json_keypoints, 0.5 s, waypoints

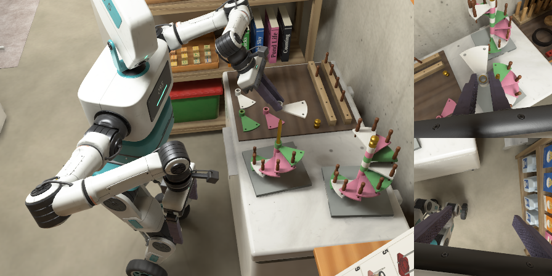R 338 -380 254, 0 0 -100, 0 -100 0, 128. L 519 51 301, 61 -2 -79, -3 -100 0, 23. Base. Camera 603 -910 1248, -21 62 -76, 96 26 -6
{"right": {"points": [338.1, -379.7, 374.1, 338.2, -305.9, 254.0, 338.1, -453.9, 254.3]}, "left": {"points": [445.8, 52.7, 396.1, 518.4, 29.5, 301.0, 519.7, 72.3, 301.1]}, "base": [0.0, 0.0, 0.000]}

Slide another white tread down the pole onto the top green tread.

{"right": {"points": [338.1, -379.7, 374.2, 338.1, -305.6, 254.2, 338.0, -453.6, 254.2]}, "left": {"points": [456.5, 16.9, 396.1, 530.4, -1.6, 301.8, 530.8, 32.7, 301.6]}}
